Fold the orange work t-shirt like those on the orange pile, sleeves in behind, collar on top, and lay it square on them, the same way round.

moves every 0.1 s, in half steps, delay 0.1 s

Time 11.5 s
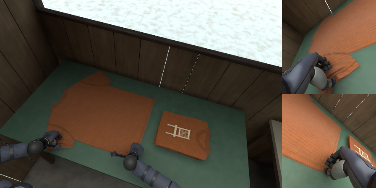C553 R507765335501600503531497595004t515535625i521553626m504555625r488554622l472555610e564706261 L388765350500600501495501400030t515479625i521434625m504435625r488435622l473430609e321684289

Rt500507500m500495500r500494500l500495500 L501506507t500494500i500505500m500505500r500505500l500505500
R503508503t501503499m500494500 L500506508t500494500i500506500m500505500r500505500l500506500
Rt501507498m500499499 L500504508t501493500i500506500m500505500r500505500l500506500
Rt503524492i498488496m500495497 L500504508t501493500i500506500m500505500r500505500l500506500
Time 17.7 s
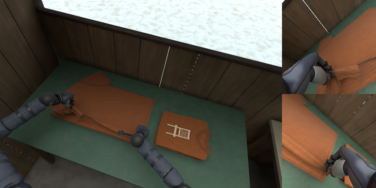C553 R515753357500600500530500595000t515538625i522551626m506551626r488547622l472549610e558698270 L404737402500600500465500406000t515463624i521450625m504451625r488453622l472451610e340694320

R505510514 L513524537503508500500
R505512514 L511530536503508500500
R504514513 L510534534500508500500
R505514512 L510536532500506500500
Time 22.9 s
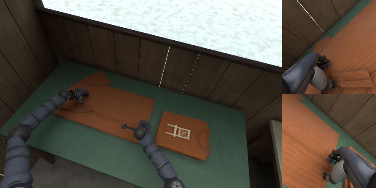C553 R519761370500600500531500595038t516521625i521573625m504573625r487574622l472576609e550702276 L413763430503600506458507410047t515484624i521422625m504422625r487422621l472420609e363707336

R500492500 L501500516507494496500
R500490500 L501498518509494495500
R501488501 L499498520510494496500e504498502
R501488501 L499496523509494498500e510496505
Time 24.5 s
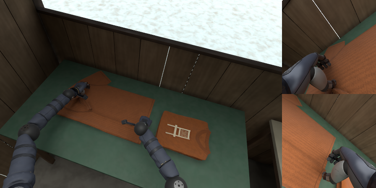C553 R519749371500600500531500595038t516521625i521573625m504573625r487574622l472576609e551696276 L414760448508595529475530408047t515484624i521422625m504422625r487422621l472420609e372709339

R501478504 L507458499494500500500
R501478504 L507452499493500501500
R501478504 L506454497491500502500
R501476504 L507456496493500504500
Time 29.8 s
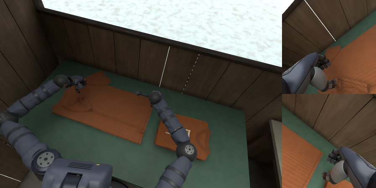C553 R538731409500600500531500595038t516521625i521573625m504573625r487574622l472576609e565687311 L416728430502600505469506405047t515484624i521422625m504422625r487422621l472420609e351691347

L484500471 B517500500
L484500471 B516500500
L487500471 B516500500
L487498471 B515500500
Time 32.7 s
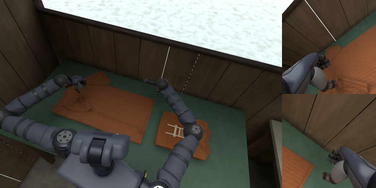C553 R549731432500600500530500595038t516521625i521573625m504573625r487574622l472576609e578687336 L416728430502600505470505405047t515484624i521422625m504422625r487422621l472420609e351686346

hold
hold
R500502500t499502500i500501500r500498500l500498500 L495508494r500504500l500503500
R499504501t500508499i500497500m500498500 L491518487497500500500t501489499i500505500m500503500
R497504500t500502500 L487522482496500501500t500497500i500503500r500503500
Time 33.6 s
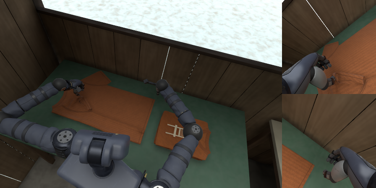C553 R549732432500600500530500595028t515527624i521570625m504571625r487572622l472574609e577688336 L412734425501600502470502405025t516469622i521431624m504428624r487425621l472423609e349685342

R497508503 L482532478496500501500
R497510503 L482532478496500501500
R496510501 L484532480496500501500
R496510501 L484534480494500503500
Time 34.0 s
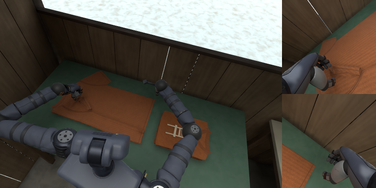C553 R548734433500600500530500595033t515523624i521571625m504571625r487572622l472574609e577689336 L408741420500600499469499405038t515480624i521426625m504426625r487425621l472423609e348684337

R496510501 L485532481
R496510501 L487532482496500501500
R496510501 L486532485496500501500
R494512503 L491532490496500501500
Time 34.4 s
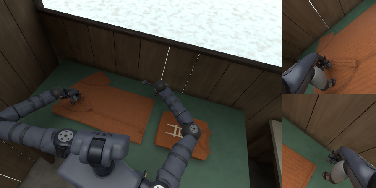C553 R547736433500600500530500595033t515522624i521571625m504571625r487572622l472574609e576690337 L405749416499600496469495405039t515480624i521426625m504426625r487425621l472423609e348682334

R494512503 L495530494e500504503
R494512503 L499530499497500500500e501506510
R496510501 L500530500e501506510
R496512501 L501528501499500501500
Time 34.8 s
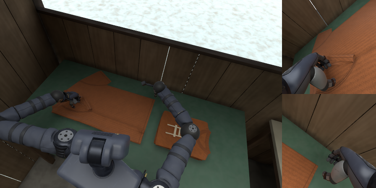C553 R546739434500600500530500595033t515522624i521571625m504571625r487572622l472574609e575691337 L403755415498600493469493405039t515480624i521426625m504426625r487425621l472423609e348682335

R496512501 L501526501
R494512503 L501522504499500501500
R494514503 L501518504
R494512503 L504510507
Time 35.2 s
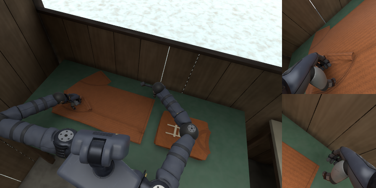C553 R545742434500600500530500595033t515522624i521571625m504571625r487572622l472574609e574692338 L404761415497600492469491405039t515480624i521426625m504426625r487425621l472423609e349683338

R496512501 L505504512
R496512501 L506500519500502500500
R496512501 L509500524
R496512501 L511500533500502500500
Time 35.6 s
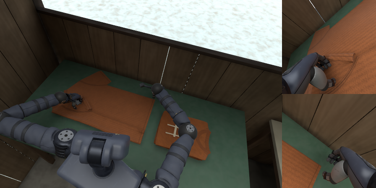C553 R543744434500600500530500595033t515522624i521571625m504571625r487572622l472574609e573694339 L404763418497600492469491405039t515480624i521426625m504426625r487425621l472423609e349684341

R496512501 L513500537500502500500
R496512501 L514500539500502500500
R496514501 L515500537500502500500
R496512501 L514498536500504500500
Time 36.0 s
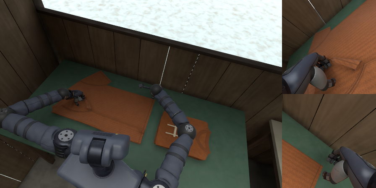C553 R542747435500600500530500595033t515522624i521571625m504571625r487572622l472574609e572695339 L407763425497600491468491406039t515480624i521426625m504426625r487425621l472423609e351687348

R497512503 L513498534
R499510501 L511500533
R497510500 L511500533503502500500
R497510500 L511500533
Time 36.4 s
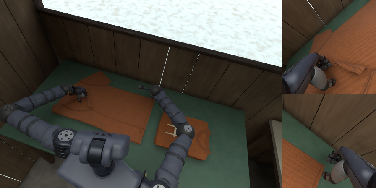C553 R542750435500600500530500595033t515522624i521571625m504571625r487572622l472574609e571696339 L410763433497600491466491407039t515480624i521427625m504426625r487425621l472423609e354689355

R497510503 L512500530500502500500
R499510501 L513500529
R499510501 L510498529500502500500
R500510500 L510498526
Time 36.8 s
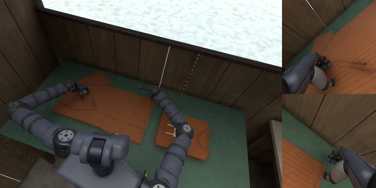C553 R541752436500600500530500595033t515522624i521571625m504571625r487572622l472574609e571697340 L413763440497600492464491407039t515480624i521426625m504426625r487425621l472423609e357691361

R499510499 L512498525500504500500
R499510499 L510494523
R499508501 L509490522503502500500
R499508501 L509484519504502499500
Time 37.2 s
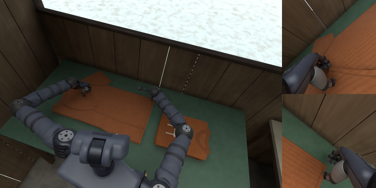C553 R541754436500600500530500595033t515522624i521571625m504571625r487572622l472574609e570699340 L415762446497600491462491408039t515480624i521426625m504426625r487425621l472423609e360692365

R500506500500502500500 L509478516504504499500
R500506500 L509474513
R500506500 L509474513504502499500
R500508500 L508474512504504499500
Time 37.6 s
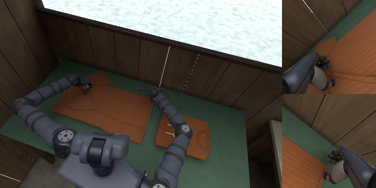C553 R541756436500600500531500595033t515522624i521571625m504571625r487572622l472574609e570699340 L417758449497600494460493408039t515480624i521426625m504426625r487425621l472423609e361693367

R500506500 L507472510
R497506500 L507472507501502499500
R499506501 L508472506503504497500
R500506500 L508470506
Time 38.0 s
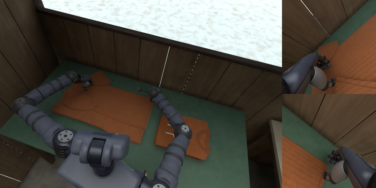C553 R540757436500600500531500595033t515522624i521571625m504571625r487572622l472574609e569700340 L419752452498600496458496409039t515480624i521426625m504426625r487425621l472423609e362692368

L508468506503502500500
R500504500 L507470505503504500500
R500504500 L506472503501504499500
R499504499 L506472503501502499500
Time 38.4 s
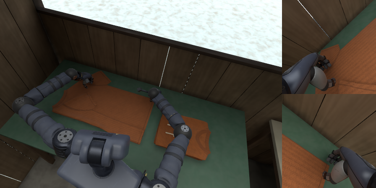C553 R541758436500600500531500595033t515522624i521571625m504571625r487572622l472574609e569701340 L420746453499600498456498410039t515480624i521426625m504426625r487425621l472423609e362692368

L507472502501502499500
R500502500 L507474502
R500502500 L507476502501502499500
R500502500 L504478502
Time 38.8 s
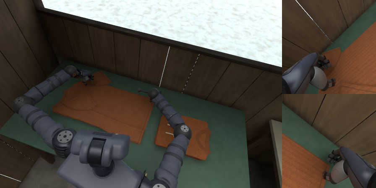C553 R540759436500600500531500595033t515522624i521571625m504571625r487572622l472574609e569701340 L422740454500600499455499411039t515480624i521426625m504426625r487425621l472423609e362692369

R500502500 L503480500500502500500
hold
L501496499
hold
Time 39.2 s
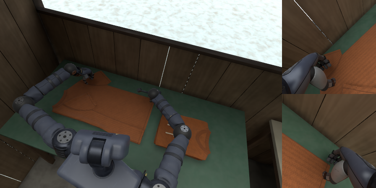C553 R540760436500600500531500595033t515522624i521571625m504571625r487572622l472574609e569701340 L422736454500600500453500412039t515480624i521426625m504426625r487425621l472423609e363691369

hold
L502500509
L505502517
L506504524
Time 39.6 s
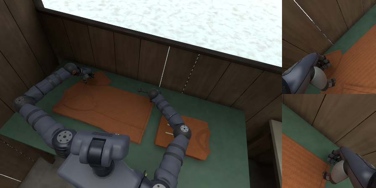C553 R540760436500600500531500595033t515522624i521571625m504571625r487572622l472574609e569701340 L423736455500600500453500412039t515480624i521426625m504426625r487425621l472423609e363691370

Re500502500 L507506529501498501500e516496520
L509506533
L511506536501498499500
L513512540501498499500
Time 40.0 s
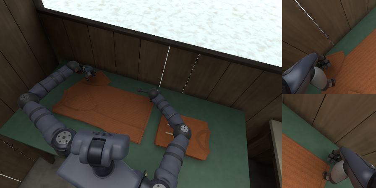C553 R540760436500600500531500595033t515522624i521571625m504571625r487572622l472574609e569702340 L424737462500600500454500411039t515480624i521426625m504426625r487425621l472423609e367691374

L512514543500496500500
L512516546
L512516546501498501500
L514518544503496500500
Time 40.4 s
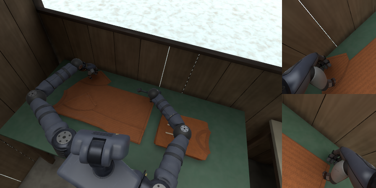C553 R540760436500600500531500595033t515522624i521571625m504571625r487572622l472574609e569702340 L427741473500600500456500410039t515480624i521426625m504426625r487425621l472423609e375693383

L515520546
L512522546501496501500
L514524544500496500500
L512524543501496499500
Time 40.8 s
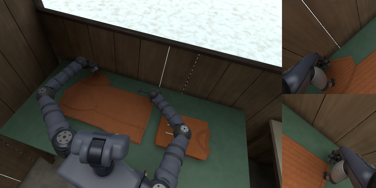C553 R540760436500600500531500595033t515522624i521571625m504571625r487572622l472574609e569702340 L430745482500600500459500409039t515480624i521426625m504426625r487425621l472423609e382695388

L513526540503496500500
L510528537
L510528534503496500500
L509528530
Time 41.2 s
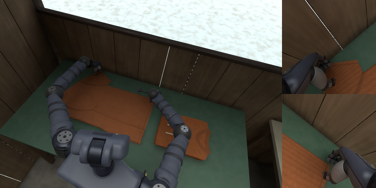C553 R540760436500600500531500595033t515522624i521571625m504571625r487572622l472574609e569702340 L433751490500600501461501408039t515480624i521426625m504426625r487425621l472423609e392698394

L509526527
L506524524501498499500
L505522520503496500500
L505520517
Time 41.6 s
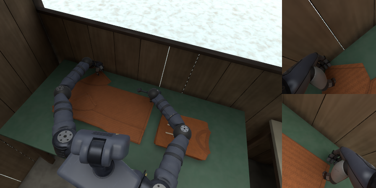C553 R540760436500600500531500595033t515522624i521571625m504571625r487572622l472574609e569702340 L434757496501600502463502407039t515480624i521426625m504426625r487425621l472423609e401701397

L505514514
L504508507
hold
hold
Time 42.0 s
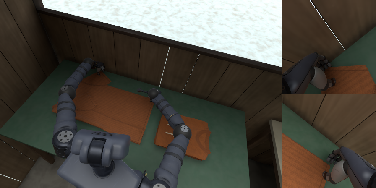C553 R540760436500600500531500595033t515522624i521571625m504571625r487572622l472574609e569702340 L435760499501600502463502407039t515480624i521426625m504426625r487425621l472423609e406703399

hold
hold
R500504500 L500502500
R500506500 L500506500500498500500
R500510497 L500510500
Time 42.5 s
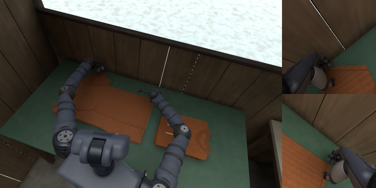C553 R540760436500600500531500595033t515522624i521571625m504571625r487572622l472574609e569702340 L435760499500600503464503407039t515480624i521426625m504426625r487425621l472423609e406703399

R500512497503498500500 L500512500
R500514497 L500512500
R500514497503500500500 L501512499499500499500
R499512496 L501512499
